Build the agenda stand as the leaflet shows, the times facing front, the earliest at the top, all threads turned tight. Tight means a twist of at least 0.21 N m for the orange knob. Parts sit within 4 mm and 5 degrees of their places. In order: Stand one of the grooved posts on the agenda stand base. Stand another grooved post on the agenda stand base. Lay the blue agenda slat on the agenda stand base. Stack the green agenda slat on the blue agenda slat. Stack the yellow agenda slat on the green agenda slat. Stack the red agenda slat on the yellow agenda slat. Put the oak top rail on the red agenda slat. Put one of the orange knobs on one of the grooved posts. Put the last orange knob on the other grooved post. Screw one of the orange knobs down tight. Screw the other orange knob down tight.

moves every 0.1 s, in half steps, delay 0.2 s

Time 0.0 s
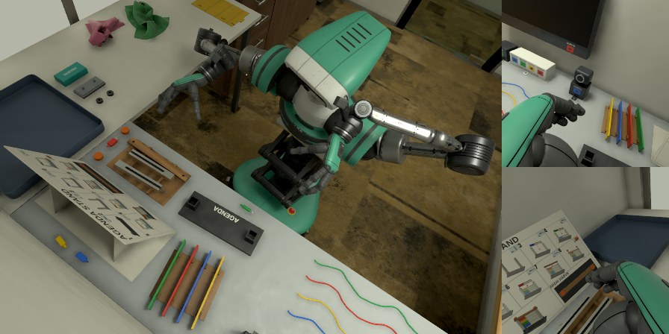C557 R475688410491561421401499511096t515488623i521606624m504606625r487607622l472604602e490702517 L562673357426566492485495599096t515512623i521394624m504394625r487393622l472396602e675648365

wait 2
Li501500500r500511501l500502501
Li502500500m501500500r500542494l502524507
Li502500500m502500500r502563467l506554496
Lr503551448l507561468
Ll505539455
Ll501511465
Ll500499484
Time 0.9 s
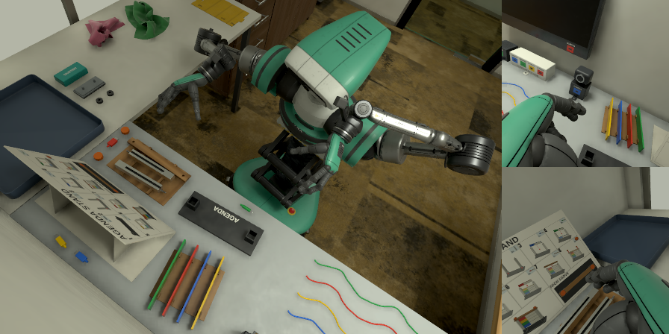C557 R475688410491561421401499511096t515488623i521606624m504606625r487607622l472604602e490702517 L562673357426566492485495599096t515512623i523395624m506394625r489457591l477450598e675648365

Lr500499495l500499494
Ll501500497
Ri501500500r500489501l500498501
Ri502500500m501500500r500458494l502476507
Ri502500500m502500500r502437467l506446496
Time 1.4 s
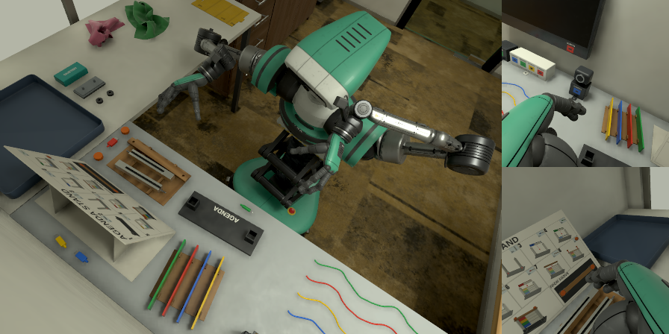C557 R475688410491561421401499511096t515488623i521606624m504606625r487607622l472604602e490702517 L562673357426566492485495599096t515512623i523394624m506394625r490460567l479461561e675648365

Rm502500500r503449447l507439468
Rr502477457l505461455
Rl501488464
Rr500500496l500500486
Rr500500498l500502495
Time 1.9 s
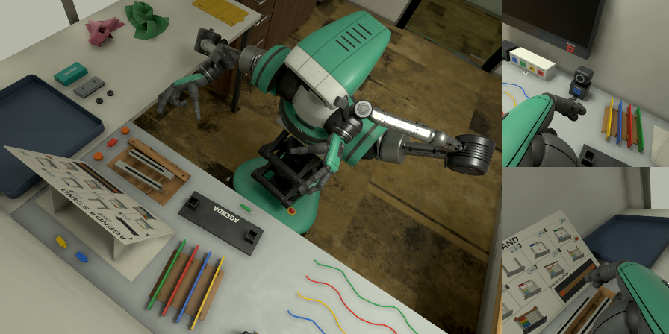C557 R475688410491561421401499511096t515488623i523606624m506606625r490540574l479538577e490702517 L562673357426566492485495599096t515512623i523394624m506394625r490460566l479461560e675648365

R502494501r500500498l500501497e501492503 L502494501
R501482503r500500498e506476507 L503482503e507478516
R503466503499500502500r500500498l501500498e509460510 L503468503499500502500e511456526
R503452503r500500498l501500499e510450508 L504454506e513438531
R503444503e508450501 L505446504e511430531
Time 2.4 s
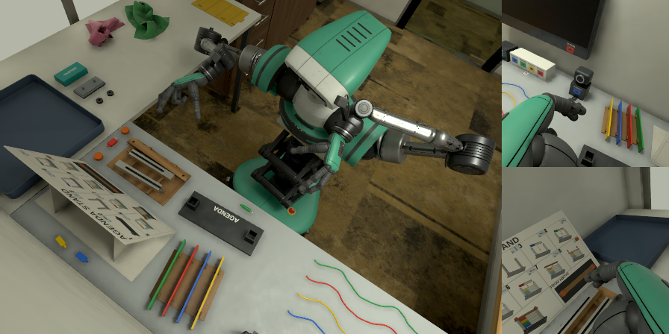C557 R475687410491561421401499511096t515488623i523606624m506606625r490540569l478539560e491700518 L562671357426566492485495599096t515512623i523394624m506394625r490460566l479461560e676647366

R502442501e506452496 L502442501e508428529
R501446498500500500500r500501499e505456498 L500446500498500499500e505432526
R501452498e506456500 L500454500e504438521
R500460500e507458503 L500460500e504440517
R500460500e509458504 L501458498e504440517
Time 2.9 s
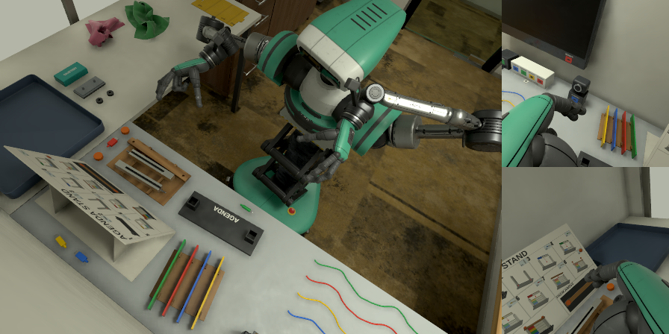C557 R476673410490560421401498511096t515488623i523606624m506606625r490540567l479539559e492688518 L562658358425566492485495599096t515512623i523394624m506394625r490460566l479461560e678630373

R500458500e507456503 L501458498e502440516
R500456500e508456501 L500458500e502440516
R500458500e507456503 L498458499e501440513
R498458499e506454500 L498456499e501440513
R499458497e506454500 L499456497e499442513
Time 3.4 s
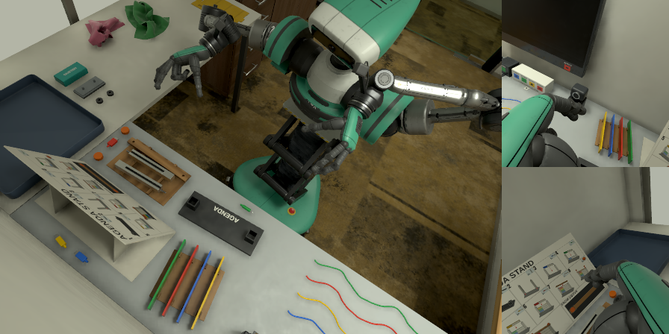C557 R476662410490560421401498510096t515488623i523606624m506606625r490540566l479539559e494677518 L562647358425566491485496599096t515512623i523394624m506394625r490460566l479461560e679615378

R501456498e506454500 L498456499e499444513
R500458500e506456500 L499458497e500446511
R498462499501500498500e506458502 L499462497503500499500e499446508
R499470497e508456506 L499468497e497446507
R499480497e508464507 L498480499e496456505
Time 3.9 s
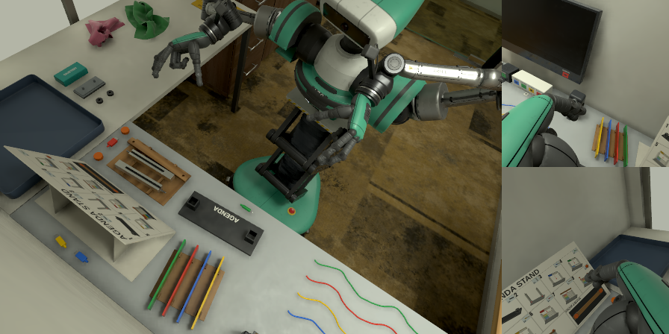C557 R475651410490560421401498511096t515488623i523606624m506606625r490540566l479539559e495665519 L562636358425566491485496599096t515512623i523394624m506394625r490460566l479461560e679600381

R498494499 L498494499
hold
hold
hold
hold
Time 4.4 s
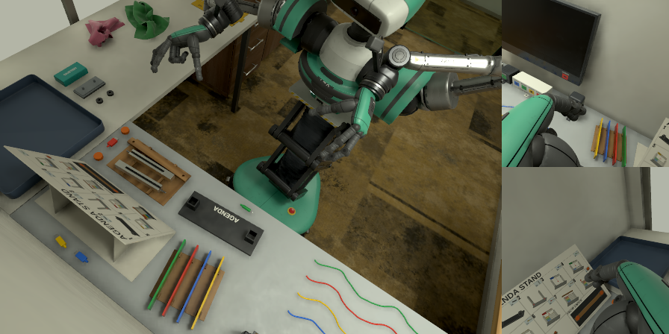C557 R475647410491561421401499511096t515488623i523606624m506606625r490540566l479539559e497659520 L562632358425566492485494599096t515512623i523394624m506394625r490460566l479461560e678592382

hold
R503498499
R507504492496496494500
R517510481491492485500
R528516468486488475500
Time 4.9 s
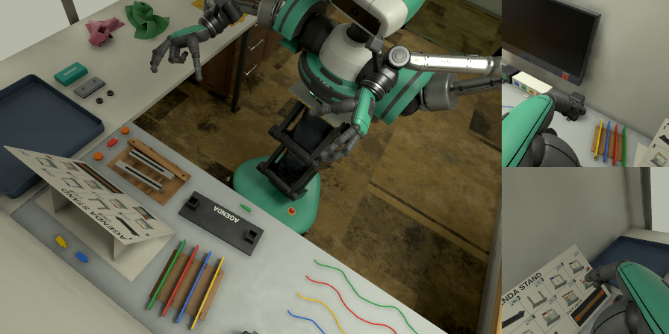C557 R475647410491561421401499511096t515488623i523606624m506606625r490540566l479539559e497659519 L562632357425566492485494599096t515512623i523394624m506394625r490460566l479461560e678592382

R543520457480482464500e499512493
R555520449473478450500e500514494
R566516445468476437500e501520492
R576508442462476424500e502528486
R579496444458478412500e503532486
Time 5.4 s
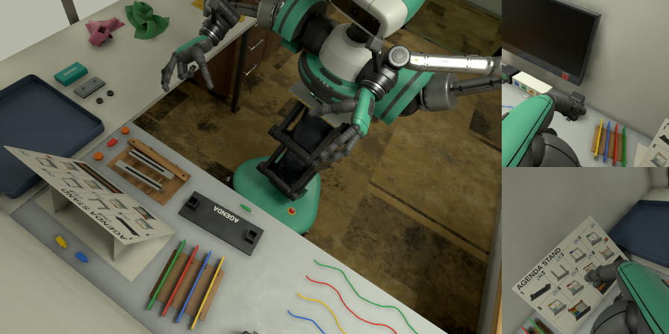C557 R485651401515548414403525497096t515488623i523606624m506606625r490540566l479539559e497662518 L562632357425566492485494599096t515512623i523394624m506394625r490460566l479461560e678592382

R575480449456480397500e505536487
R563464457454484386500e507538488
R540450465453488373500e510544487
R511442474453492362500e513546488
R472444484456498354500e517548490
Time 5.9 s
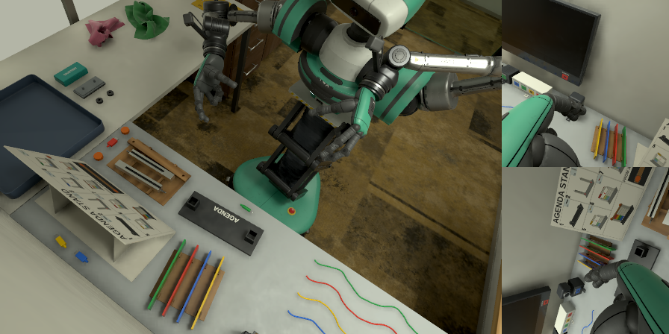C557 R504647387546488412452580464096t515488623i523606624m506606625r490540566l479539559e497670514 L562632357425566492485494599096t515512623i523394624m506394625r490460566l479461560e678592382

R436458493459502347500e521550491
R400482500461508341500e523552490
R374516507464512340500e527552492
R358556513468516342500
R356596519471520345500
